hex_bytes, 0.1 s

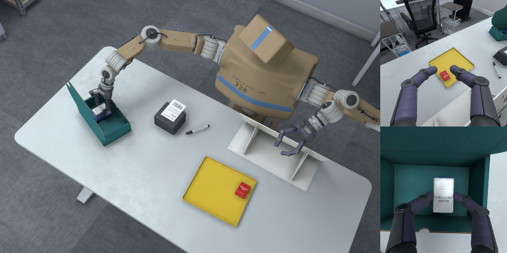R -360 1529 1033, -29 93 -23, -61 0 80, 37, tips 0 -27 146, 0 26 146. L 427 1269 693, -73 57 -38, -46 0 89, 25, tips 0 21 146, 0 -20 146. Base. Camera 1602, 5 85 52, 100 -5 0

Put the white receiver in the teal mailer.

7D0801871800800800D3D80080D7FA8007F27F9800800800800800800CCB800800800800800800800800800
